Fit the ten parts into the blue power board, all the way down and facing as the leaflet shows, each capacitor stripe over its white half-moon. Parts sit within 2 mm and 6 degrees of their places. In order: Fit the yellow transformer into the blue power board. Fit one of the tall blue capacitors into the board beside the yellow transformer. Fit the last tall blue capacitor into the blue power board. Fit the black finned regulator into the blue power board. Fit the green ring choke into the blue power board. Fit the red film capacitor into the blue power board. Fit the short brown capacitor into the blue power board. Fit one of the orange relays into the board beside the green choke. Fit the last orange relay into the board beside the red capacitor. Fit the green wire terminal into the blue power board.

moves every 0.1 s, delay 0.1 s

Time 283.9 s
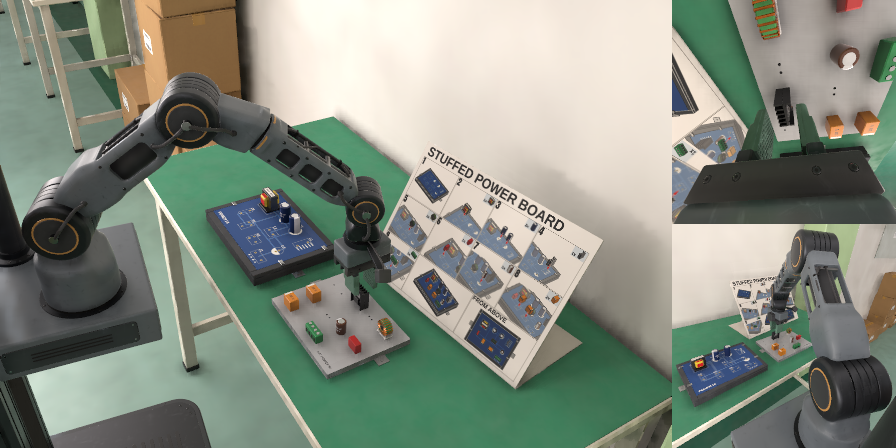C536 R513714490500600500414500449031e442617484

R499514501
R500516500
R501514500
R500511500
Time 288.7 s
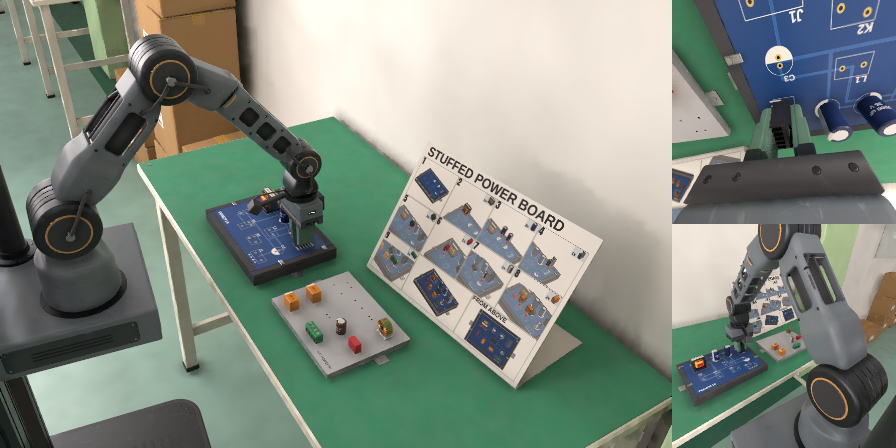C536 R482717533500600500449500586019e427608504

hold
hold
R500502500500500500514
R500502500500500500512
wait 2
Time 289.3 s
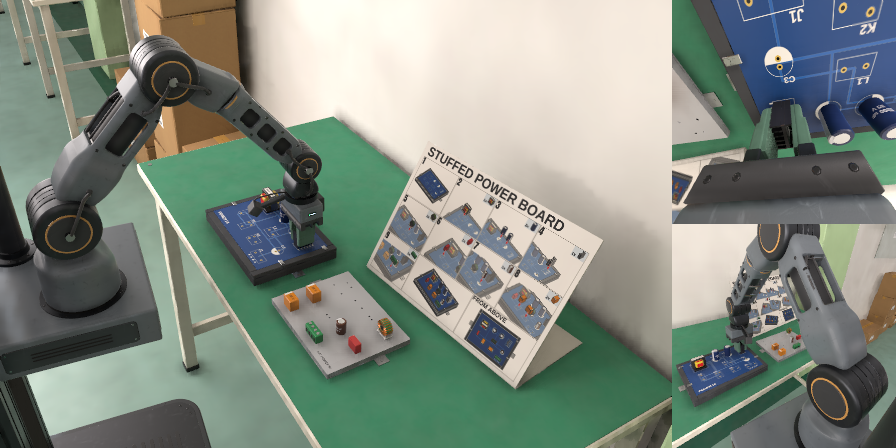C536 R482718533500600500449500586019e428608504

hold
hold
hold
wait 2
R500494500
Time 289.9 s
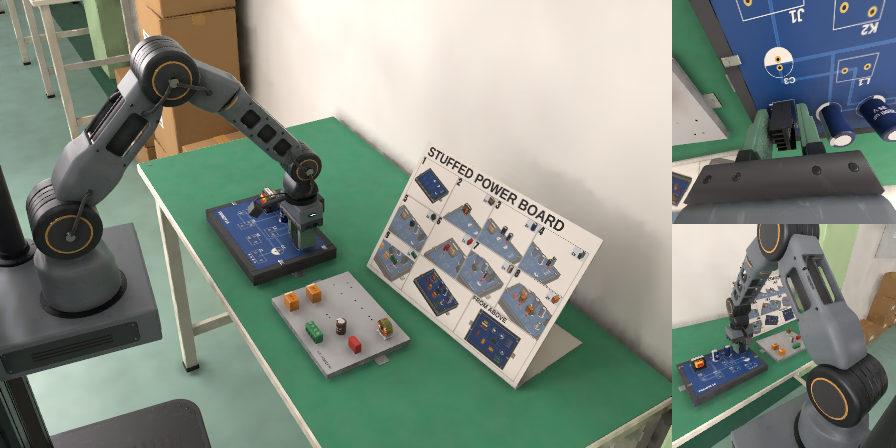C536 R482718533500600500449500586031e428608504

R500487500
R500480500
R501477499
R503481495500503500500
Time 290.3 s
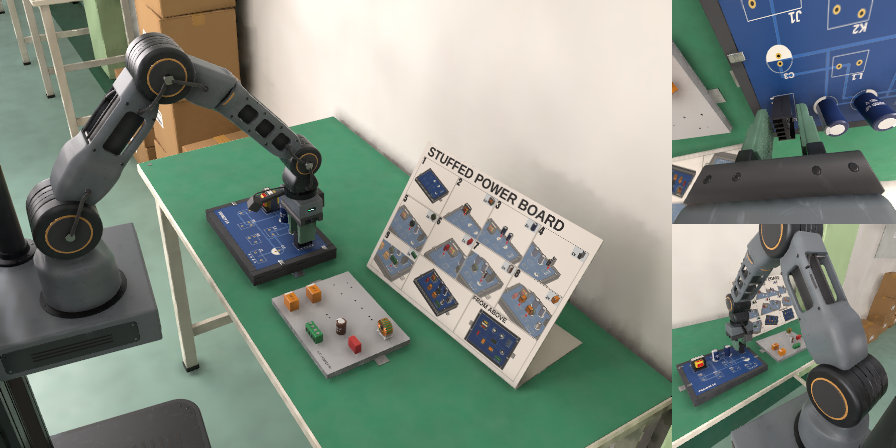C536 R482713533500600500449500586031e426606503

R507489489500508500495
R514495479500515501500
R520498469500521501500
R526500458500528500500
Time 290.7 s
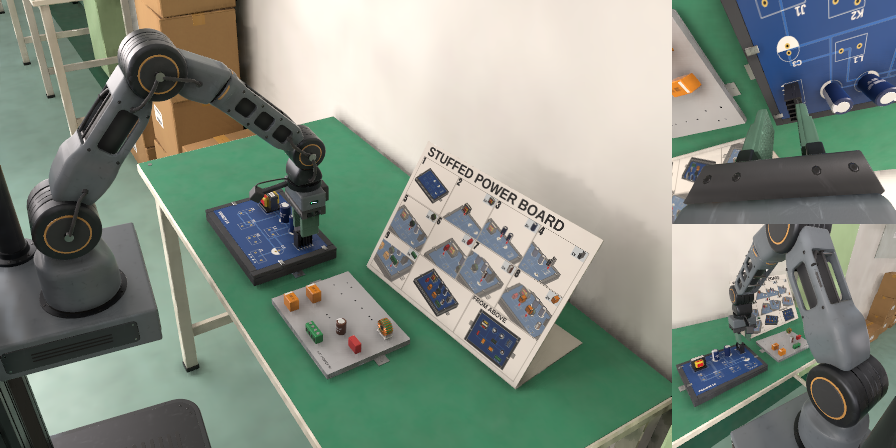C536 R485708528500600500460500591026e425604500

R531501450500535500500
R534500446500537500500
R535500445500538500500
R535500444500538500500
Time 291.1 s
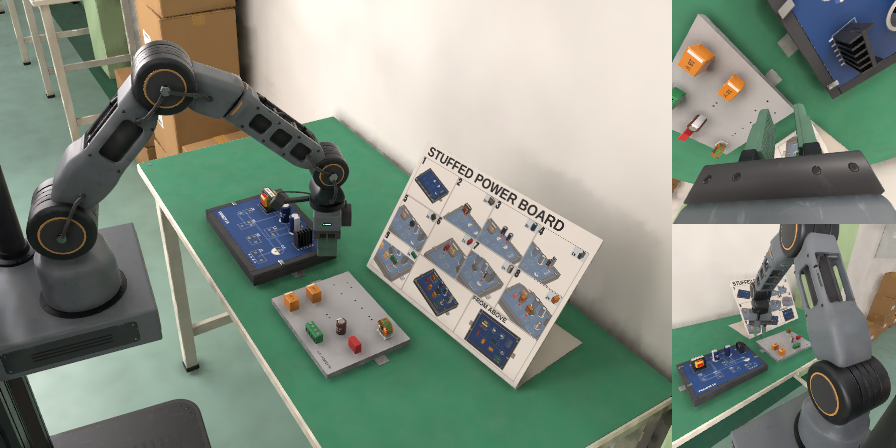C536 R497708509500600500505500600026e431607492

R534500445500538500500
R534501446499538500500
R533504448499536499500
R529510454500531499500
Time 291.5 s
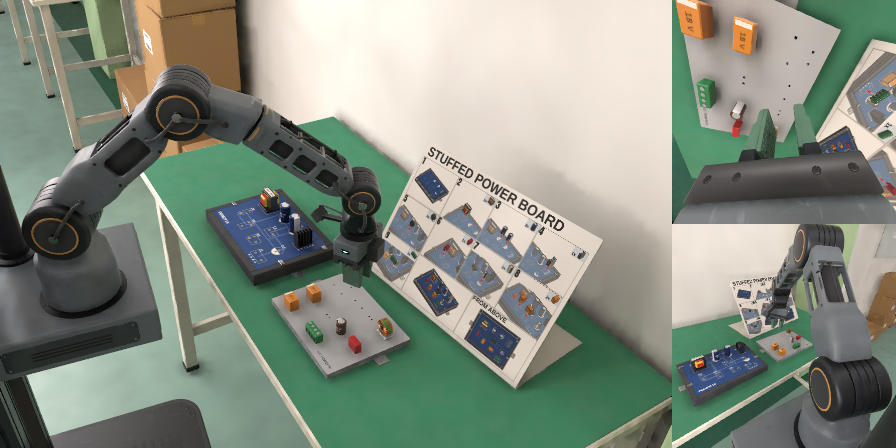C536 R512708487499600500557500582026e440614483

R524514462500526499500
R517514474500518500500
R511510485500511500500
R505505493
